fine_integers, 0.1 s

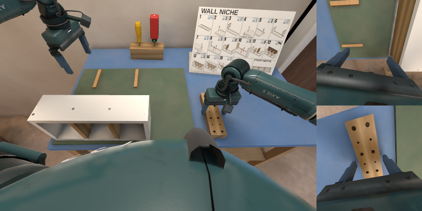R 472 -129 835, -3 0 -100, -25 97 0, 76. L 459 401 1008, 1 -1 -100, -100 2 -1, 110. Base. Head 14 54. Camera 100 17 1331, 57 14 -81, 24 -97 0
47199,-12879,83548,3883,-30859,-10,7583,45883,40132,100820,22014,-22374,245,10965,0,0,0,2383,9435

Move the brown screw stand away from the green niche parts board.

47084,-12804,82148,3881,-30815,-3,7583,45894,40139,100807,22012,-22373,244,10965,2,4,-1,2377,9433
